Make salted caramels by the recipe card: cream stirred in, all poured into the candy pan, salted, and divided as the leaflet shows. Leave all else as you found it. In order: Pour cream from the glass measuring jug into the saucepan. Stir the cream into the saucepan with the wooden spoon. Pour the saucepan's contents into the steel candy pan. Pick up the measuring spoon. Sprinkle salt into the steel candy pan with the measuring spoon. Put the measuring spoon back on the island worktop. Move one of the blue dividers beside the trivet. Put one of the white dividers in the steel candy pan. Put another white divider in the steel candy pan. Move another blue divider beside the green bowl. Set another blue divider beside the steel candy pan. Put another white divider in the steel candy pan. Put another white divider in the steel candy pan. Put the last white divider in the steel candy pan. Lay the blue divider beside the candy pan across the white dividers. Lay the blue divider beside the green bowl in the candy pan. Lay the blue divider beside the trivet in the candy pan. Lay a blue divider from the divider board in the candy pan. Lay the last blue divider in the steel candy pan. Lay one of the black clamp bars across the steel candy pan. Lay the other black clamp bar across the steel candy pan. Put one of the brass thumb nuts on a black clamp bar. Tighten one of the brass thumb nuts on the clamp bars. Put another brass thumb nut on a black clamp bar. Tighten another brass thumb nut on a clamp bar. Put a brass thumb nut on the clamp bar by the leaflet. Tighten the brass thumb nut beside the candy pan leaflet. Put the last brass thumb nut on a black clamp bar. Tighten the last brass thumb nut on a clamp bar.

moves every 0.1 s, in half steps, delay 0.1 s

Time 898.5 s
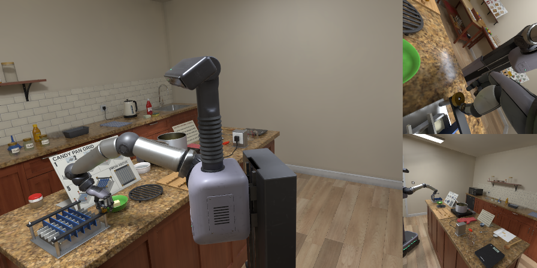C515 R389640508501600500599499485017t507519604i513560605m505537562r492534556e430567490

R509498509t507509500i500496501
R507498507t506507500i500495500
R506498505t506509500i500493500
R504500502i501493500
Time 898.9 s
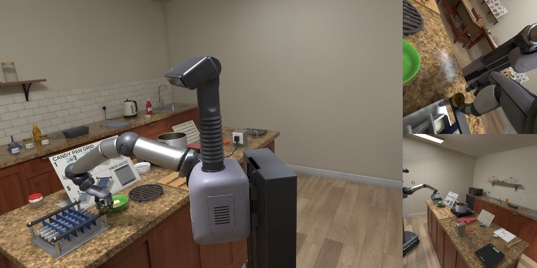C515 R389640508500600500599500485016t506518605i513557606m505537562r492534556e430567490

R504500500i501494500
R504500500t507511499i501493499
Rt506511500i500493500
R504498500t506511499
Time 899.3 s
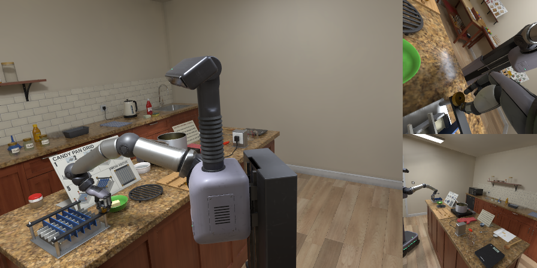C515 R388640508500600500599500485010t506520605i514548606m505537562r492534556e430568490

Rt506512499i500494499
Rt506514499i501496499
R504500500t506513499
Rt506514499
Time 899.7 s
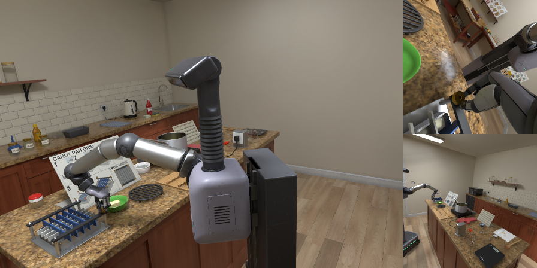C515 R388640508500600500599500485005t507522606i514543606m505537562r492534556e429568489

R504500500t506512498i500496499
Rt506517496i501491497m500500499r500500498
R504498498t507521494i502487495m500500497
Rt507521493i503486494r500500497
